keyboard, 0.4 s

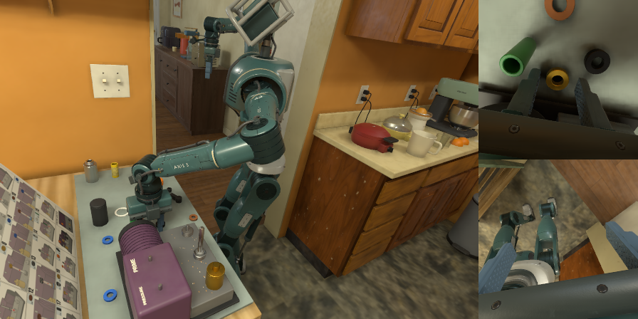R -114 258 1309, 0 100 0, -2 0 100, 110. L -183 574 575, 0 100 0, 86 0 51, 43. Base. Camera 604, 6 47 88, 99 -13 0

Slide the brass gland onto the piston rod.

L> f6
